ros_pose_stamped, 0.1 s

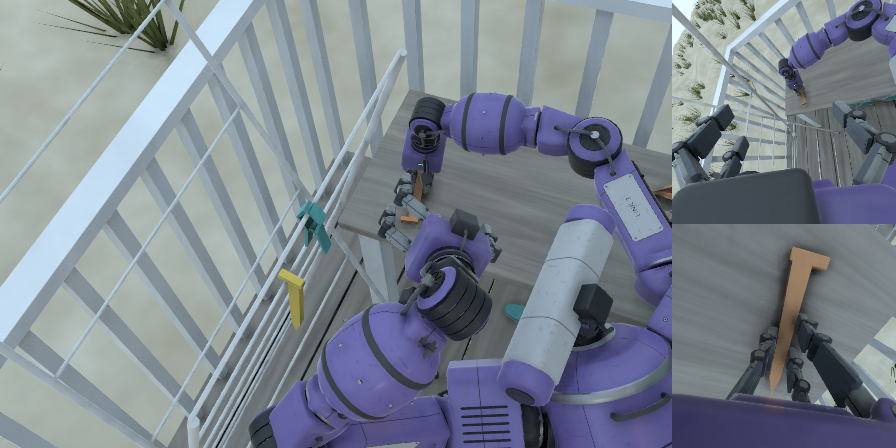R 798 50 643, 8 9 -99, 53 84 12, 20. L 392 167 1151, 81 -28 -51, -52 -74 -42, 128. Camera -161 396 2054, 55 -7 -83, -33 -93 -14
right_pose: {position: {x: 0.7985, y: 0.0504, z: 0.6425}, orientation: {x: 0.277, y: 0.959, z: 0.055, w: 0.024}}
right_gripper: {position: 0.0197}
left_pose: {position: {x: 0.3919, y: 0.1667, z: 1.1512}, orientation: {x: -0.793, y: 0.355, z: -0.493, w: 0.043}}
left_gripper: {position: 0.1280}

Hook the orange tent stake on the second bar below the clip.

right_pose: {position: {x: 0.7975, y: 0.0499, z: 0.6505}, orientation: {x: 0.278, y: 0.959, z: 0.057, w: 0.025}}
right_gripper: {position: 0.0133}
left_pose: {position: {x: 0.3921, y: 0.1667, z: 1.1511}, orientation: {x: -0.793, y: 0.355, z: -0.493, w: 0.043}}
